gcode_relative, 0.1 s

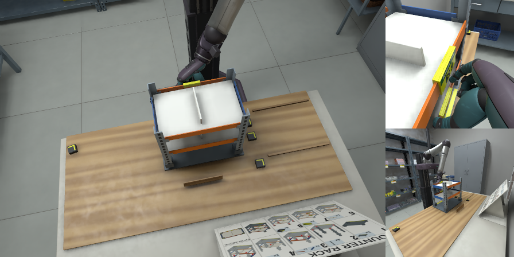R 467 -151 161, 56 0 -83, 0 -100 0, 47, tips 16 4 124, 16 89 126, 7 43 74, -9 39 65, -21 39 58. Base. Camera 1032 -212 992, -47 4 -88, 19 98 -5

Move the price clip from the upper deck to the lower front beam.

G91 G1 X-7.1 Y-0.2 Z4.2 A0.0 B0.0 C0.0 S33.3
M100 (thumb) 0.3 1.7 0.4
M100 (index) 0.2 -2.0 0.0
M100 (middle) 0.0 0.1 -1.6
M100 (ring) 0.0 -0.4 -1.4
M100 (little) -0.2 0.1 -1.8
